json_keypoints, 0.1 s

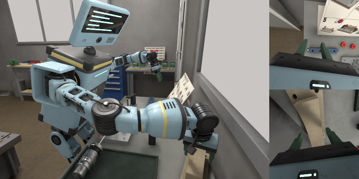R 666 -286 70, 7 26 -96, -96 27 0, 78. L 474 441 190, 37 -7 -93, -17 -99 0, 45. Base. Camera 532 -798 508, -21 93 -32, 98 22 -2
{"right": {"points": [657.5, -316.2, 186.2, 713.2, -299.0, 70.4, 619.0, -272.2, 70.6]}, "left": {"points": [429.3, 449.5, 301.4, 468.5, 409.1, 190.5, 479.6, 473.4, 190.2]}, "base": [0.0, 0.0, 0.000]}

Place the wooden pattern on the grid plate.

{"right": {"points": [656.9, -315.0, 161.2, 712.7, -297.6, 45.5, 618.4, -270.9, 45.5]}, "left": {"points": [429.4, 449.5, 301.3, 468.6, 409.1, 190.5, 479.7, 473.4, 190.1]}, "base": [0.0, -0.1, 0.000]}
